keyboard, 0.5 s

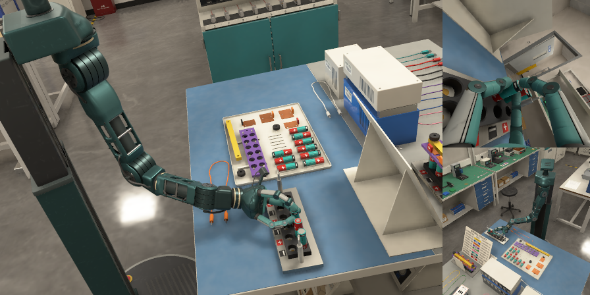R 53 800 805, 86 1 -51, -43 -50 -75, 18, tips 0 -19 152, 13 7 151, -16 9 151. Base. Camera 880, -10 57 82, 98 18 0

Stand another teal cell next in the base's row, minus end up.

> f1 z8 thumb 1 -13 4 index 7 4 1 middle -12 10 5
